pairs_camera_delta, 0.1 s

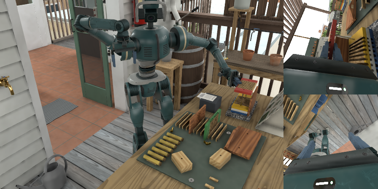R -97 -177 1430, 3 88 47, -93 20 -31, 110. L 635 -65 1653, 11 47 -88, 3 88 47, 15. Base. Camera 920, -3 -88 -47

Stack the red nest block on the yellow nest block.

R: position x=+0 y=+0 z=+0 | L: position x=+0 y=+5 z=+3 rotation rx=+0.0 ry=+0.0 rz=-0.1 grip=-15
